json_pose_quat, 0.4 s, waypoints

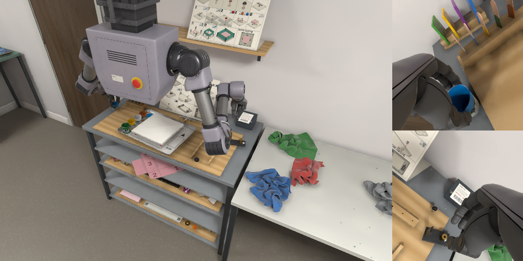R 381 -330 252, -9 0 -100, 100 0 -9, 21, tips 15 29 124, 22 65 125, 5 65 125, -11 40 66, -27 38 59. L 442 581 46, 0 1 -100, -100 6 0, 39, tips 15 -19 124, 23 -73 125, 5 -73 125, -11 -40 60, -27 -38 54. Base. Camera -763 -566 1019, 73 30 -61, 39 -92 2
{"right": {"position": [0.381, -0.330, 0.252], "rotation": [0.033, -0.706, -0.707, 0.031], "gripper": 0.021, "thumb": [0.015, 0.029, 0.124], "index": [0.022, 0.065, 0.125], "middle": [0.005, 0.065, 0.125], "ring": [-0.011, 0.040, 0.066], "little": [-0.027, 0.038, 0.059]}, "left": {"position": [0.442, 0.581, 0.046], "rotation": [0.003, -0.685, 0.728, 0.004], "gripper": 0.039, "thumb": [0.015, -0.019, 0.124], "index": [0.023, -0.073, 0.125], "middle": [0.005, -0.073, 0.125], "ring": [-0.011, -0.040, 0.060], "little": [-0.027, -0.038, 0.054]}, "base": [0.000, 0.000, 0.000]}

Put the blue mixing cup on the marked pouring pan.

{"right": {"thumb": [0.015, 0.028, 0.124], "index": [0.022, 0.066, 0.125], "middle": [0.005, 0.066, 0.125], "ring": [-0.012, 0.040, 0.066]}, "left": {"position": [0.443, 0.574, 0.088], "rotation": [0.003, -0.676, 0.737, 0.004], "gripper": 0.024, "thumb": [0.016, -0.029, 0.122], "index": [0.023, -0.069, 0.124], "middle": [0.005, -0.067, 0.123], "ring": [-0.011, -0.041, 0.057], "little": [-0.027, -0.039, 0.053]}}
